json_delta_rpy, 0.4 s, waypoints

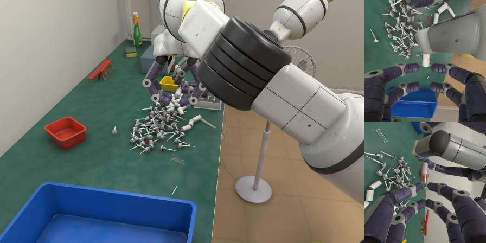R 828 183 198, 61 71 -34, 27 22 94, 11, tips 30 -18 233, 29 18 233, -29 10 234, -29 -8 234. L 754 305 186, -13 23 -97, -86 -51 -1, 29, tips 30 27 211, 29 -27 211, -29 -27 211, -29 27 211. Camera 249 948 663, 50 -67 -56, -80 -60 0

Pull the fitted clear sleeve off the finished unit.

{"right": {"position": {"x": 0.0, "y": -0.1, "z": 0.0}, "grip": 0.00, "thumb": {"thumb_x": -0.1, "thumb_y": 23.3, "thumb_z": -10.8}, "index": {"index_x": 0.0, "index_y": -33.5, "index_z": -16.4}, "middle": {"middle_x": 0.0, "middle_y": -35.8, "middle_z": -19.5}, "ring": {"ring_x": 0.0, "ring_y": 35.6, "ring_z": -19.7}}, "left": {"position": {"x": 0.0, "y": 0.0, "z": 0.1}, "grip": 0.07, "thumb": {"thumb_x": 0.0, "thumb_y": -6.3, "thumb_z": 0.0}, "index": {"index_x": 0.0, "index_y": 8.7, "index_z": 0.0}, "middle": {"middle_x": 0.0, "middle_y": 8.8, "middle_z": 0.0}, "ring": {"ring_x": 0.0, "ring_y": -8.8, "ring_z": 0.0}}}
